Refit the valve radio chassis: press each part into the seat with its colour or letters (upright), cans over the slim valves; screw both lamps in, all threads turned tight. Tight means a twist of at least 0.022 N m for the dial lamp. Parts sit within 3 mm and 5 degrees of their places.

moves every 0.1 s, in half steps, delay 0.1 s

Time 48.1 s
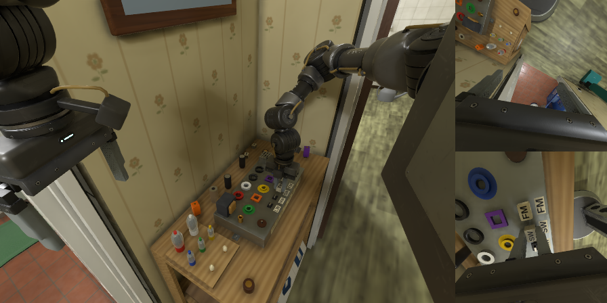C535 R542651397500600500583500444019e578545433 L449556299500600500471500404110e473479243

hold
hold
R500510500
R500518500
R500528500
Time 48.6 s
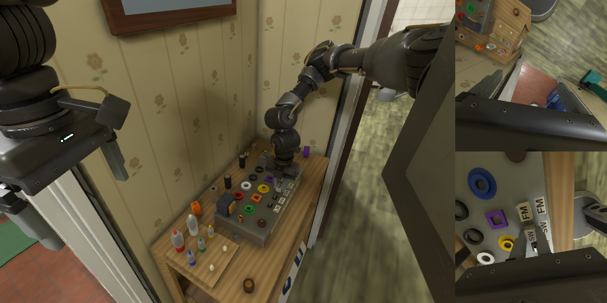C535 R542651397500600500583500444019e577545433 L449555299500600500471500404110e473479243

R500534500
R500536500
hold
hold
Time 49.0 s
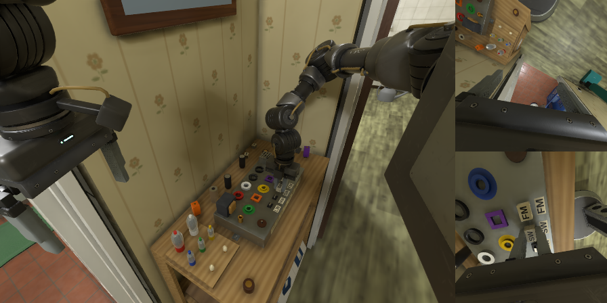C535 R542651397499600501583501444019e578546433 L450555298500600500471500404110e473479243

R500516500
R500498500
R500494500
hold
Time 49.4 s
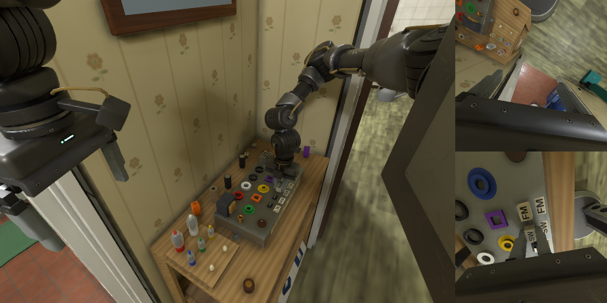C535 R542652397499600500583501444019e578546433 L449556300500600500471500404110e473479242

hold
hold
R500496500500500500510
R500498500500500500508
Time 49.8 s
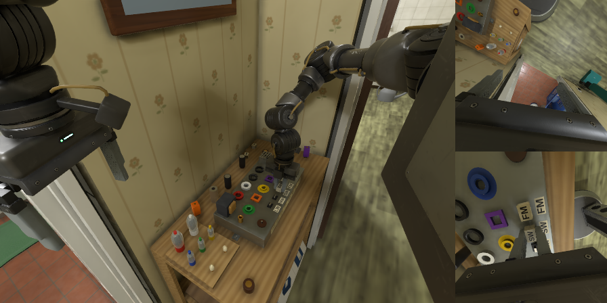C535 R542652397499600500583501444019e578546433 L449555299500600500471500404110e473479242

hold
hold
hold
hold
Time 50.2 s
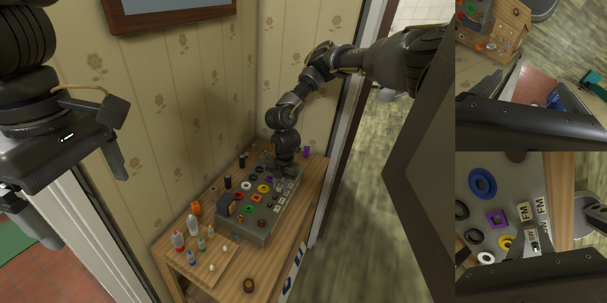C535 R542651397499600500583501444027e578546433 L449555299500600500471500404110e473479243

hold
hold
hold
R500478500
R500454503500502500500
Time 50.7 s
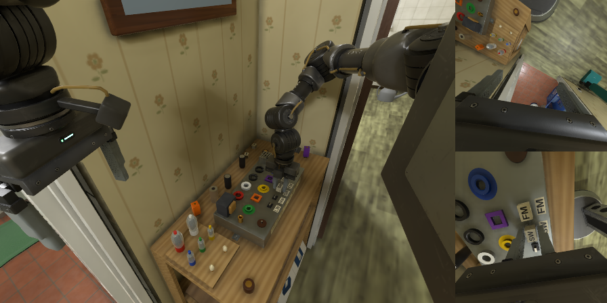C535 R542651397499600500583501444027e578546433 L449555299500600500471500404110e473479243

R499434517500510500500
R500428535500518500520
R499442562500522500500
R500462586500524500500
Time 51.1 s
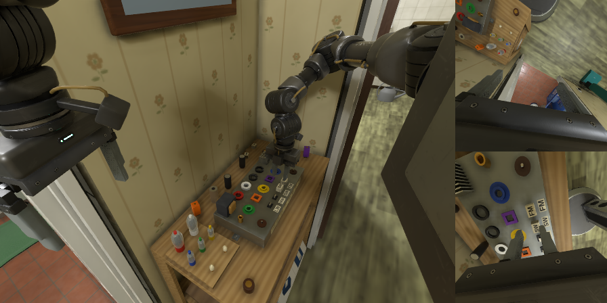C535 R542637402499600500578501437040e583539434 L449556299500600500471500404110e473479243

R499482600499526499500
R499496606499526499500e528482502
R497504607500526500500e517484501
R499506606503524500500e506494500
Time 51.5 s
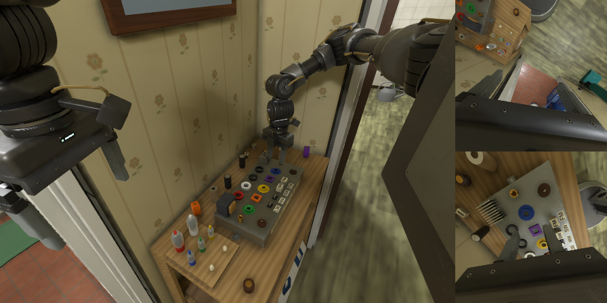C535 R541634423499600499565500424047e592534435 L449555300500600500471500404110e473479242

R499508603503524500500
R499508603500524500500
R499510606500526500500
R499514606500526500500
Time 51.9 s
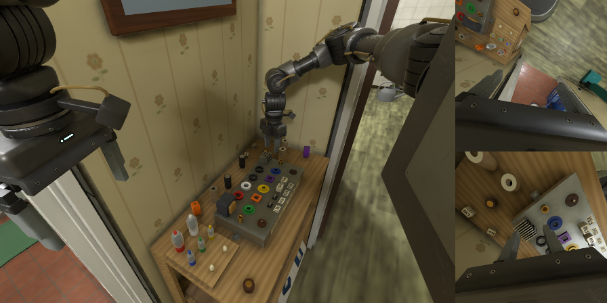C535 R541636443500600500552500415047e592533435 L449555299500600500471500404110e473479243

R499524603501526499500
R499534598503524500500
R498550582503522500500
R499564565501522499500
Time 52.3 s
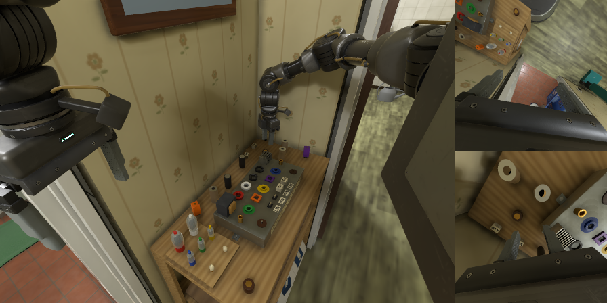C535 R541641466499600499534500406047e583538435 L449556299500600500471500404110e473479242

R499566541501520499500
R499558523503514500500
R500544508503510500500
R501528501500506500500
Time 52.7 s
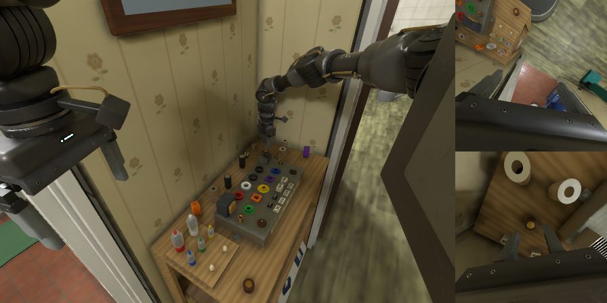C535 R541654475500600500522500402047e570549431 L449556300500600500471500404110e473479242

R501514499500504500500
hold
hold
hold
R500514500
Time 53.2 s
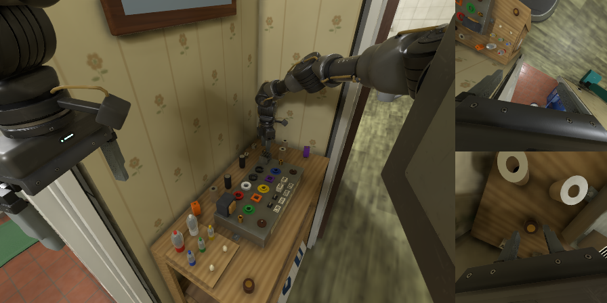C535 R541657474500600500519500402047e568553429 L449555299500600500471500404110e473479243

R500528500
R499536499
R499532499
R500522500
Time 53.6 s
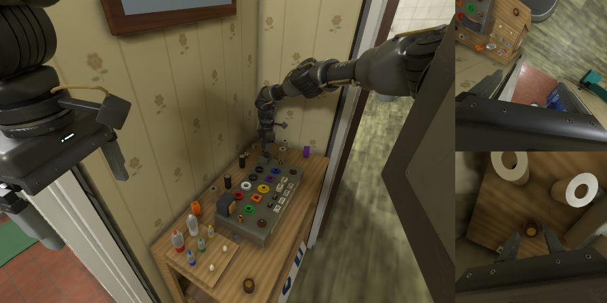C535 R541661474500600500519500402047e565557427 L449555299500600500471500404110e473479243

R500510500
hold
R501500499
hold
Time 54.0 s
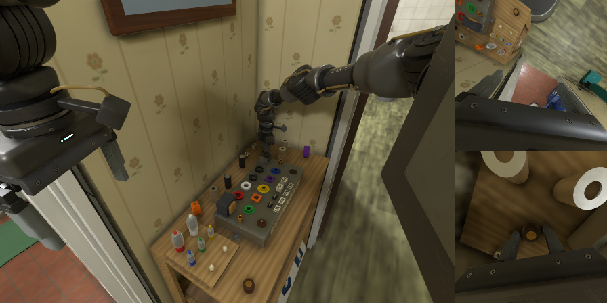C535 R541665474500600500519500402047e562561425 L449556299500600500471500404110e473479243

R500500500500500500460
R500500500500500500460
R500500500500500500460
R500498500500500500460
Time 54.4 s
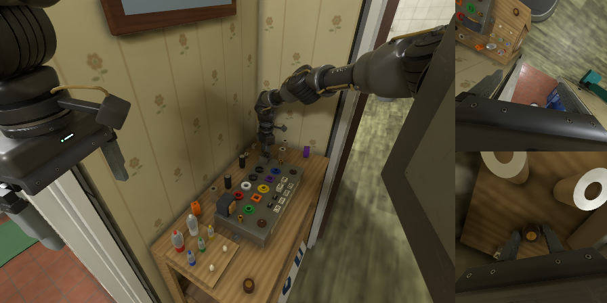C535 R541665474500600500519500402045e562561425 L449556299500600500471500404110e473479243

R499498499500500500467
hold
hold
hold
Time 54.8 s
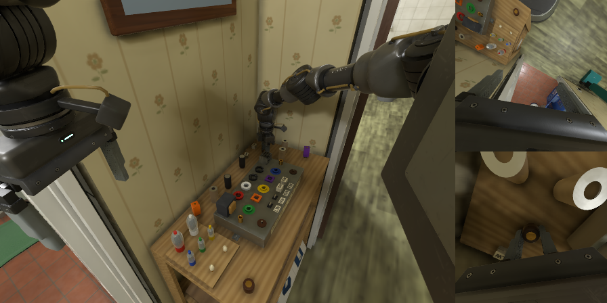C535 R541665474500600500519500402032e562561425 L449556299500600500471500404110e473479243

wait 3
R501478499
R503454497501500499500
R508424488502500496500e553416541
R511406471500500494500e567408539
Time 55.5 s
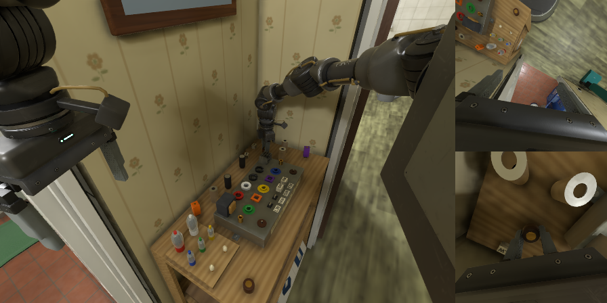C535 R541660474500600501519501402032e566556428 L449556300500600500471500404110e473479243

R523404447500500492500
R531420424500500492500
R536446403500500492500
R541470393499500493500
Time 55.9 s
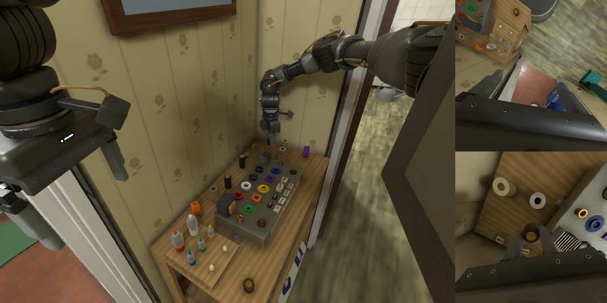C535 R546641462506600502519501402032e583538435 L449556299500600500471500404110e473479243

R543488389499500493500
R543500386499500493500
R541510388499500493500
R540516394500500492500
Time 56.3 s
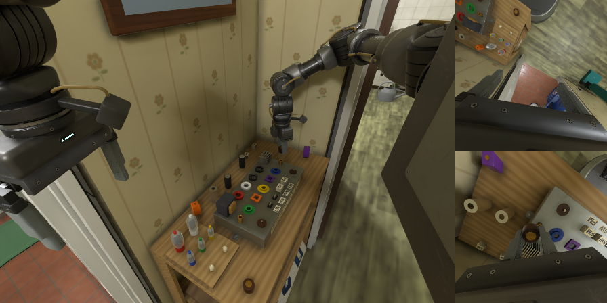C535 R554638439510599503520501402032e596535435 L449555299500600500471500404110e473479243

R533526414499500493500
R523534436497500494500
R513536464499500496500
R505528488
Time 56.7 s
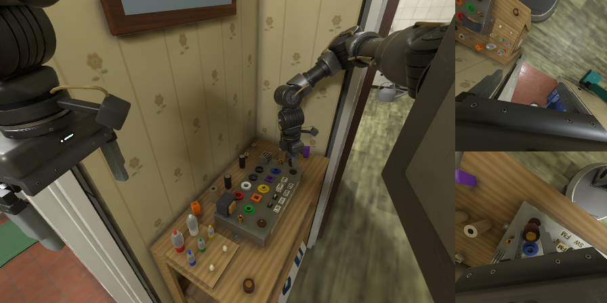C535 R560643424514599503520500402032e596537435 L449555299500600500471500404110e473479243

R503516497
hold
hold
hold
